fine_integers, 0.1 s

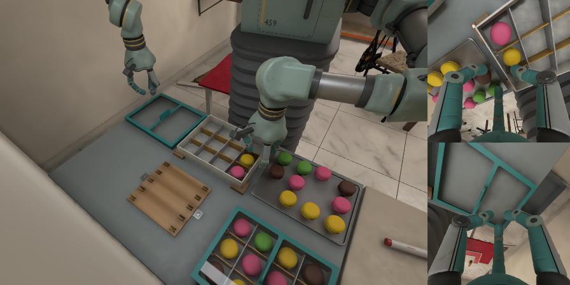R 318 -387 119, 0 0 -100, -23 -97 0, 21, tips 0 -19 147, 16 9 146, -16 9 147. L 411 41 78, 0 -1 -100, -20 -98 1, 48, tips 0 32 146, 27 -16 147, -27 -16 146. Base. Camera 801 77 553, -60 -28 -75, -40 92 -2
31833,-38695,11888,-31178,3702,-32,2140,0,-1868,14654,1624,908,14641,-1641,919,14651,41078,4079,7808,31193,-3213,33,4752,0,3195,14647,2721,-1593,14660,-2748,-1602,14617,0,0,0

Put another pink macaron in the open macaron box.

31839,-38595,11931,-31188,3702,-37,2154,0,-1875,14652,1660,916,14654,-1680,917,14657,42177,11183,7936,31195,-3211,-18,4821,0,3233,14645,2787,-1616,14656,-2753,-1629,14655,-3,-3,-4
